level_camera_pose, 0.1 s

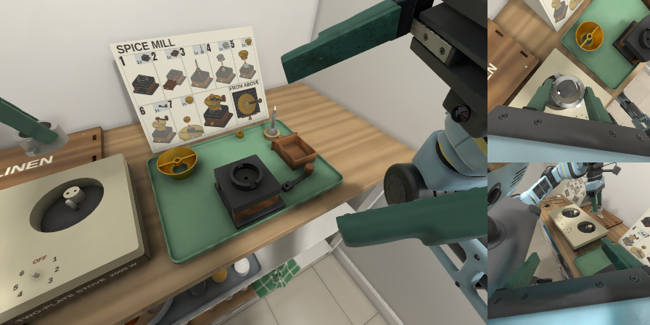R 48 67 97, -90 43 0, -10 -20 98, 110. L -321 181 249, 19 94 27, 83 -1 -56, 55. Base. Head -2 46. Camera 418, 0 72 69, 100 0 0
R512517274410543500490480598110 L420545312519594527583499444055 B500500500 E500500

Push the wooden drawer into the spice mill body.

L420545312519594527583499444046 E500499
